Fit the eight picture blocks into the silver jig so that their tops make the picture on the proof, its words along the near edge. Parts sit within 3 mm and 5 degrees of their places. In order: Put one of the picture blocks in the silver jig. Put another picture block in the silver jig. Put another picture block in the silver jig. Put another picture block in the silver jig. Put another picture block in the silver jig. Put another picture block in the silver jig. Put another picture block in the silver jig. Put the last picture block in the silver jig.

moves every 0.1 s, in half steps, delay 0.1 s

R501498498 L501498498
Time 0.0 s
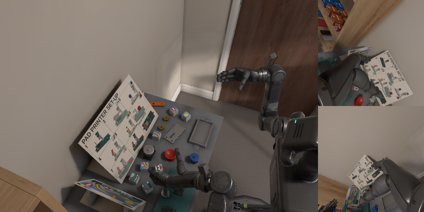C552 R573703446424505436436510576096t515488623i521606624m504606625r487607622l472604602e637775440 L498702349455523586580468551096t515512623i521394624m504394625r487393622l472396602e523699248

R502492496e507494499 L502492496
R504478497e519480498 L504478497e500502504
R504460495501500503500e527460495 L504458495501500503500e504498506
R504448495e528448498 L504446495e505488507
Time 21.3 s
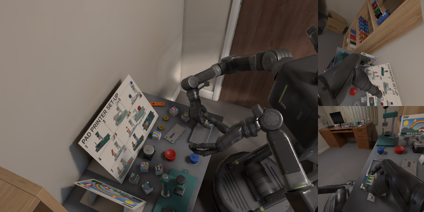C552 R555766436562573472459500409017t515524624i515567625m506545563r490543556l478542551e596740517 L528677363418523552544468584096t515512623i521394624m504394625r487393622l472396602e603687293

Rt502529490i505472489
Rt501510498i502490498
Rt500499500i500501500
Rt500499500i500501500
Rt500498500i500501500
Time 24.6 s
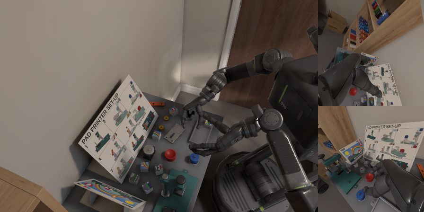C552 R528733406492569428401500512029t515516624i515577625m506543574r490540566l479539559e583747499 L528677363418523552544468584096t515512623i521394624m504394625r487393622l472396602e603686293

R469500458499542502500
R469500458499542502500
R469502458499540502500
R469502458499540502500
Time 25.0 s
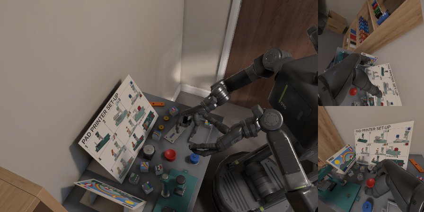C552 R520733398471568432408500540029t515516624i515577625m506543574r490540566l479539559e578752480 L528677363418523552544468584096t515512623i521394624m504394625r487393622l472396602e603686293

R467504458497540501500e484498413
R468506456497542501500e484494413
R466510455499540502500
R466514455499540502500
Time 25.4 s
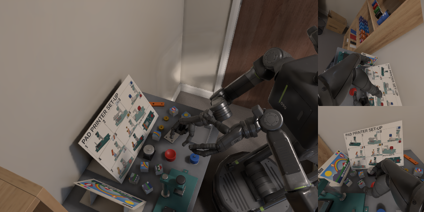C552 R513734389453567442423500564029t515516624i515577625m506543574r490540566l479539559e575752462 L528677363418523552544468584096t515512623i521394624m504394625r487393622l472396602e603686293

R465518457499540502500
R469526458499540502500e498480421
R475538464499540502500e490472438
R480552468499540502500e484468450
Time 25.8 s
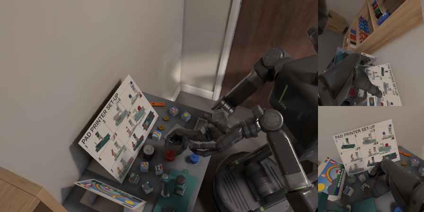C552 R505739381438566457443500582029t515516624i515577625m506543574r490540566l479539559e574749445 L528677363417523552544468584096t515512623i521394624m504394625r487393622l472396602e603686293

R483562476499540502500e484466455
R482566482499540502500e488466452
R482562487499536502500e489466453
R482552491499528502500e494470457
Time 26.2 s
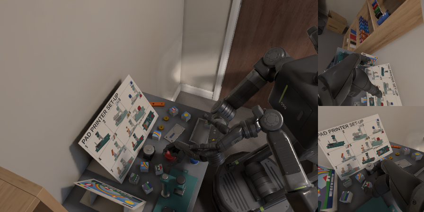C552 R501752376427565477469499595029t515516624i515577625m506543574r490540566l479539559e571742435 L528677363417523552544468584096t515512623i521394624m504394625r487393622l472396602e603686293

R488530497498516499500e497480474
R496510500
hold
hold
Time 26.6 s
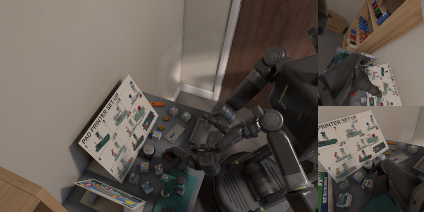C552 R498758375425564484479500598029t515516624i515577625m506543574r490540566l479539559e570738429 L528677363418523552544468584096t515512623i521394624m504394625r487393622l472396602e603686293

hold
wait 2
R502498505
hold
hold
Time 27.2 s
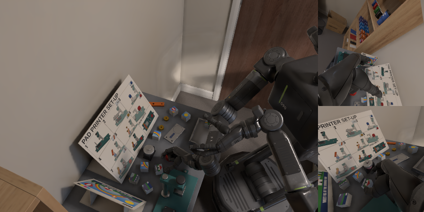C552 R498758376426565483478500598029t515516624i515577625m506543574r490540566l479539559e570738429 L528677363418523552544468584096t515512623i521394624m504394625r487393622l472396602e603686293

R501498503
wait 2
R490522497500502500500t500497500i500502500e495488493
R478544494500504500500e491476482
R474552494500504500500t500498500e490474480
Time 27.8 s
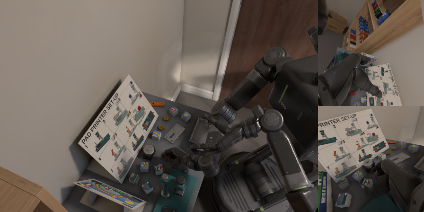C552 R497761375425565484479500598031t515515624i515578625m506543574r490540566l479539559e570737429 L528677363418523552544468584096t515512623i521394624m504394625r487393622l472396602e603686293

R478542496e493478483
R488524501e495488491
R496506503e497494496
hold
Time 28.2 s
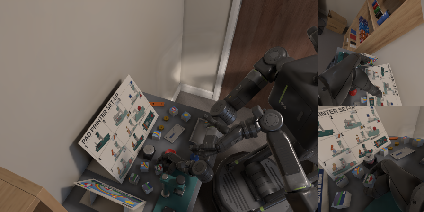C552 R493769374425565485481500598032t515514624i515579625m506544574r490540566l479539559e569733426 L528677363417523552544468584096t515512623i521394624m504394625r487393622l472396602e603686293

hold
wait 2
Rt500503500i500497500
Rt500505500i500495500
Rt500505500i500495500
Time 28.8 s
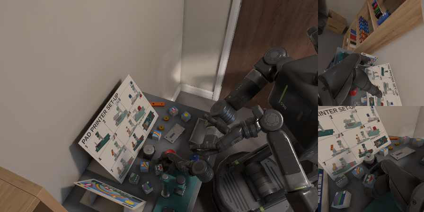C552 R493769375425565485480500598030t515515624i515578625m506544574r490540566l479539559e568733426 L528677363418523552544468584096t515512623i521394624m504394625r487393622l472396602e603686293

Rt500504500i500495500
Rt500504500i500495500
Ri500495500
Rt500503500i500495500
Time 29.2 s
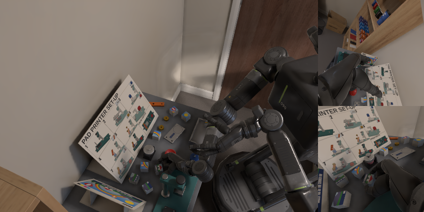C552 R493769375425565485480500598022t515521624i515572625m506543574r490540566l479539559e568733426 L528677363418523552544468584096t515512623i521394624m504394625r487393622l472396602e603686293

Rt500503500i500495500
Rt500504500i500494500
Rt501513497i502487496m500500499r500500499l500500499
Rt502527492i504473490m500500497r500500497l500500498
Rt504538485i507464483l501500497
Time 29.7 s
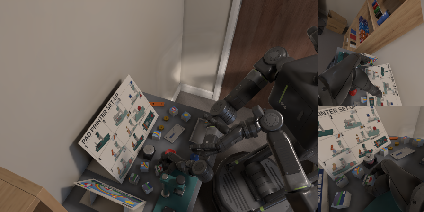C552 R493769375425565485480500598018t515523624i515567625m506543573r490540566l479539559e568733426 L528677363418523552544468584096t515512623i521394624m504394625r487393622l472396602e603686293

R501494503m500500497r500500497
R502476501t504539484i507464483m500500497r500500497l501501497e489490504
R501454503499498502500t504538485i507463483m500500497r500500497e478482514
R502432505499486502500m500500497r500500497l500500498e472492540
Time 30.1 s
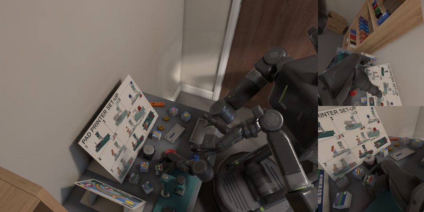C552 R493766374425565485480500598016t515524624i515567625m507544569r490540562l479539555e568733426 L528677363418523552544468584096t515512623i521394624m504394625r487393622l472396602e603686293

R506424510500472500500m500500497r500500497l500500498e469502565
R508422515500462500500e468504580
R509426518500460500500m500500497r500501498l500501498e469498583
R511432519500458500500e472494582
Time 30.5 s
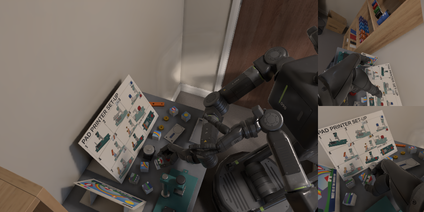C552 R494751376430564470461500592016t515524624i515567625m507544566r490540558l479540553e562732438 L528677363418523552544468584096t515512623i521394624m504394625r487393622l472396602e603686293

R516440519500460500500e477492580
R521448526500460500500m500501498r500501499l500501499
R529458532500460500500
R534468536500458500500
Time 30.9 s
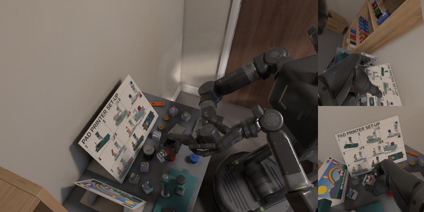C552 R498740379441565452437500578016t515524624i515567625m507544563r490541557l478541552e557730454 L528677363418523552544468584096t515512623i521394624m504394625r487393622l472396602e603686293

R536474537499458502500r499501499l500501499
R536480537499460502500e504490597
R537484538498460499500
R536488537498460499500
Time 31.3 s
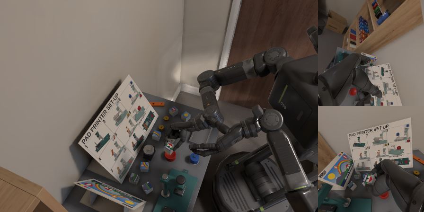C552 R506736386456564437418499557017t515524624i515567625m507545562r490542556l478542551e557730473 L528677363418523552544468584096t515512623i521394624m504394625r487393622l472396602e603686293

R536490537500458500500
R536492535500458500500
R536492535500460500500
R535494534500460500500
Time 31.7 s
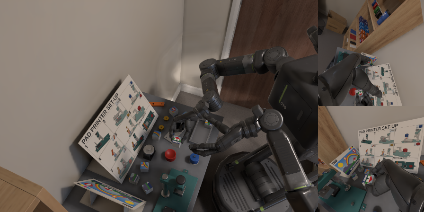C552 R514734392476564427405500531017t515524624i515567625m507545562r490542556l478542551e561727492 L528677363418523552544468584096t515512623i521394624m504394625r487393622l472396602e603686293

R535496534500458500500e529458583
R535498534500458500500e529454578
R535498534500458500500e531452570
R535500532501460498500e531454561
